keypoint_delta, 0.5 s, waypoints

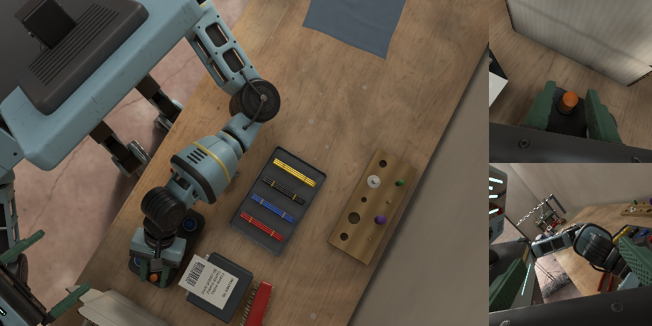R -310 738 -46, 78 7 62, 55 39 -74, 110. L -203 1000 -94, -21 66 -72, -97 -3 25, 36. Camera 1055, 1 99 17, 100 -1 0

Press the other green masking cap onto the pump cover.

R500500500 L563449530522503491516502504
